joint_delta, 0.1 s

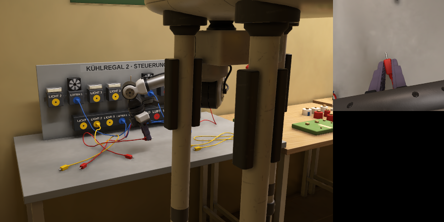R joints 46 97 -105 114 85 -92 160, 674 -3 63, -2 -33 -94, -100 3 1, 14. Torso joints 676. Base. Camera -566 554 508, 86 -45 -24, -46 -89 0

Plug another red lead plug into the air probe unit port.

R560518506545499506480486 T498 B500500500
